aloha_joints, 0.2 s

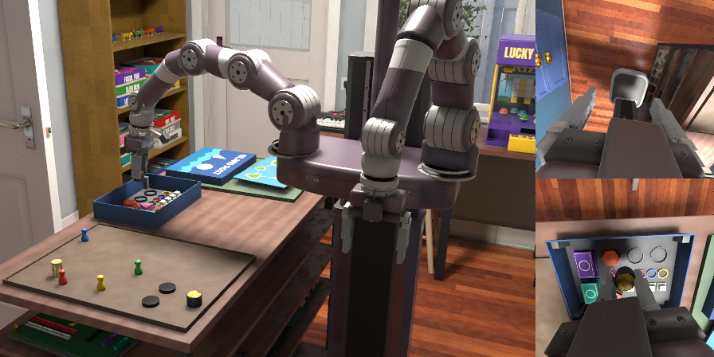R joints 101 59 13 59 3 44 -22, -32 -727 107, 2 -10 -100, -99 -16 -1, 33. L joints -14 15 25 106 0 35 13, 400 104 214, 0 0 -100, 0 -100 0, 94. Torso joints 793. Base. Camera 1451 322 738, -87 -36 -34, -39 92 2
[-0.238, 0.255, 0.432, 1.851, 0.003, 0.604, 0.235, 1.00, 1.756, 1.027, 0.234, 1.030, 0.058, 0.760, -0.389, 0.35, 0.793, 0.000, 0.000, 0.000]

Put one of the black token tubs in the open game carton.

[-0.237, 0.256, 0.432, 1.851, 0.002, 0.604, 0.235, 1.00, 1.793, 1.151, 0.188, 0.908, 0.057, 0.796, -0.405, 0.29, 0.793, 0.000, 0.000, 0.000]
